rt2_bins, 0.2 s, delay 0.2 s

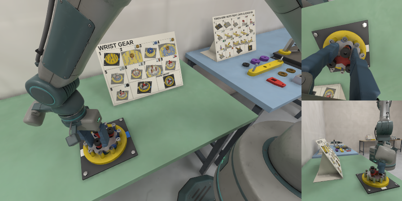R 500 376 78, 0 -1 -100, 68 73 0, 36. Camera 175 368 499, 57 -45 -69, -65 -76 -4

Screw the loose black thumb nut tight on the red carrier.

0 122 128 128 127 128 218 155
